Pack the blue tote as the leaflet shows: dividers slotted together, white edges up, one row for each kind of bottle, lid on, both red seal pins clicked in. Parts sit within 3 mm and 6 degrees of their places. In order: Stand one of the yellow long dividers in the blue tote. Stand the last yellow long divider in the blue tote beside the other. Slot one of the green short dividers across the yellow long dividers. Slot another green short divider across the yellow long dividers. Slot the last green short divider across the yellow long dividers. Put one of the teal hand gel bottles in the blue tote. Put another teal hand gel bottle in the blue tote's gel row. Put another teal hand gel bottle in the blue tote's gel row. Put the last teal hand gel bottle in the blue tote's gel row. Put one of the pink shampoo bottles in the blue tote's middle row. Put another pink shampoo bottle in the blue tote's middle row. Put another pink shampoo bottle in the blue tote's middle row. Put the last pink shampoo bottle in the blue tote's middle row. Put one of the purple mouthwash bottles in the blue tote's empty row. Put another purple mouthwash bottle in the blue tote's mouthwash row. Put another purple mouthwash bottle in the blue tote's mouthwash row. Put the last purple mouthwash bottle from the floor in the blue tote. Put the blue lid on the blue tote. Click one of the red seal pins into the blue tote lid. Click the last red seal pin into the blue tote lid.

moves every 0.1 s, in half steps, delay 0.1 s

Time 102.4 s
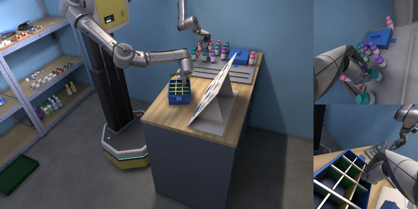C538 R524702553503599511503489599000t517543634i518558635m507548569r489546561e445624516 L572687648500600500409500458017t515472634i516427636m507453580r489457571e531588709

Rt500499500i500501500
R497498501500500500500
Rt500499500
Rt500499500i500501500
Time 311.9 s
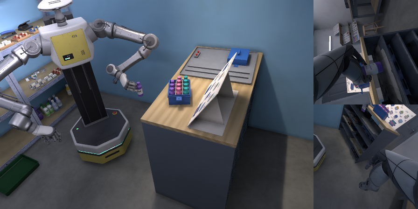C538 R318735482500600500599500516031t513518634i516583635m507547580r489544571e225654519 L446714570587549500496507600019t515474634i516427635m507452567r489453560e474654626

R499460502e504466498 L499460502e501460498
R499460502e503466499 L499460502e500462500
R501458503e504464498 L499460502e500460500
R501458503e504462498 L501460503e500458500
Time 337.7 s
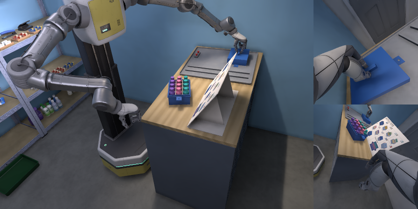C538 R450685452500600500586500551031t513518634i516583635m507547580r489544571e350604453 L636702645500600500408500540003t516464635i517437636m507453580r489457571e538610659

L490476497t502477491i505526489
L483452490498498499500t503475490i505527488m500500496r500500497
L462438474498494499500t503474489m500500497r500500497
L439436454500494500500t503474490i505526488m500500497r500500497
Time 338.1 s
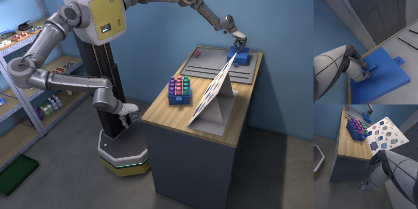C538 R451685452500600500586500551031t513518634i516583635m507547580r489544571e350603453 L633695642500600500408500538001t516463634i517439636m507453576r489457568e539595667

L424440440500496500500t502475490m500500497r500500497
L418448437499496502500t502475490m500500497r500499497
L419454435499494502500t503474490m500500497r500499497
L421458436t503475490m500500497r500499497e499434497
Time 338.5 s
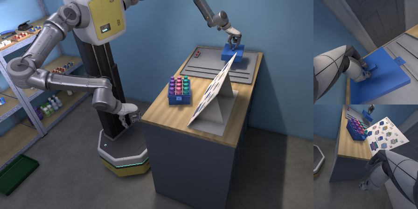C538 R450685452500600500586500551031t513518634i516583635m507547580r489544571e350604453 L617684629501600500406501534001t516463634i517439636m507453573r489456564e537576676

L421460436501496503500t503475490m500500497r500499497e502440489
L418462437500494504500t503475490m500500497
L417464436498494503500t503475490m500499497r500499499
L418466434499496502500t503475490r500499499
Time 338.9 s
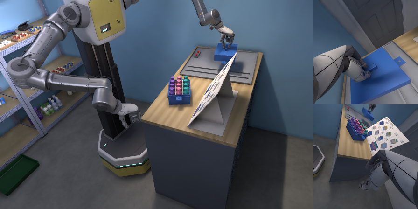C538 R451685452500600500586500551031t513518634i516583635m507547580r489544571e350603453 L600676615501600499405501531001t516463634i517439636m507452569r489455561e535566676

L418470434502496501500t503475490
L417474432501494503500t503475490
L417476432501494503500t503475490
L417478432501494503500t503475490
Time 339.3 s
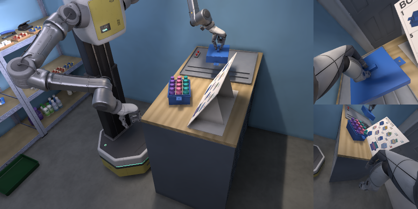C538 R450685452500600500586500551031t513518634i516583635m507547580r489544571e350603453 L583670600501600500404501527002t516463634i517439636m507451568r489454560e536563674

L417482432t503475490e519500455
L415486431500496500500t503475490e523500444
L415488431500494500500t503475490e525504436
L415490431502494501500t503475490e526508430
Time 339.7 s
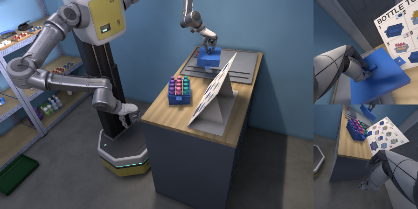C538 R450685452500600500586500551031t513518634i516583635m507547580r489544571e350604453 L565666586501600499403501523002t516463634i517439636m507451568r489454560e540563664

L417494432502494501500t503475490e526510418
L415496431502494501500t503475490
L415498431501496503500t503475490
L414500432499496502500t503475490e514524400
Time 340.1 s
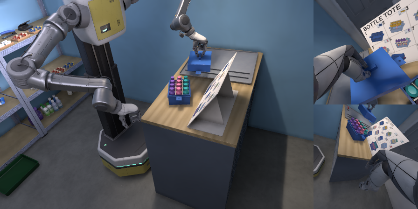C538 R450685452500600500586500551031t513518634i516583635m507547580r489544571e350603453 L547665571500600500402500519002t516463634i517439636m507451568r489454560e545567647

L416502433500494500500t503475490e511526393
L415506431500494500500t503475490e506526386
L415508431500494500500t503475490e499528384
Re504504500 L418510434t503475490e490530386
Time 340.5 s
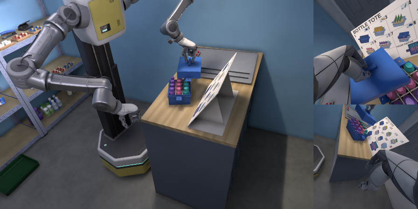C538 R450685452500600500586500551031t513518634i516583635m507547580r489544571e350603453 L529667556500600500401501515002t516463634i517439636m507451568r489454560e546572624

L425518441502496501500t503475490e485536397
L437528450502494501500t503475490e480540410
L455542465t503475490e482544434
L473550482497496501500t503474490e484548459
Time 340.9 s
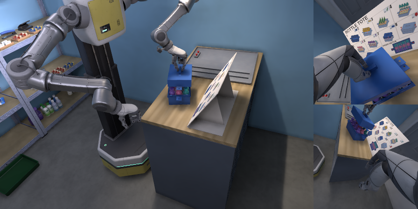C538 R450685451500600500586500551031t513518634i516583635m507547580r489544571e350604453 L515673544500600501401500511002t516463634i517439636m507451568r489454560e542581604

L489550496t503474490e490542481
L497538501500498500500t503475490
L499522502500500500500t503475490
Lt503474490
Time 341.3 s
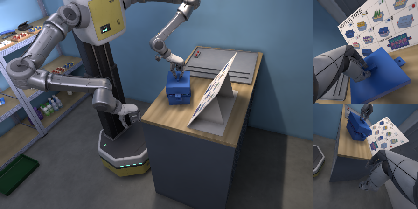C538 R450685452500600500586500551031t513518634i516583635m507547580r489544571e350604453 L514682543500600500400500510002t516463634i517439636m507451568r489454560e541588601

Lt503474490
L500496504t503474490
Lt503474490
Lt503474490
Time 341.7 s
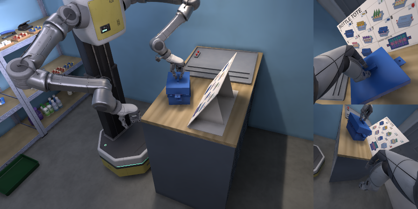C538 R450685451500600500586500551031t513518634i516583635m507547580r489544571e350604453 L514682543500600500400500510002t516463634i517439636m507451568r489454560e541588601

L502498504t503474490
L503498506t503474490
Lt503474490
Lt503474490
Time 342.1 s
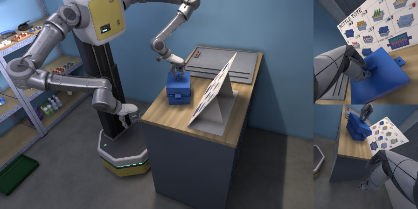C538 R450685451500600500586500551031t513518634i516583635m507547580r489544571e350604453 L514682543500600500400500510002t516463634i517439636m507451568r489454560e541588602

L501498503t503474490
Lt503474490
Lt503474490
L500498504499498497500t503474490
L500500504499496497500t503474490
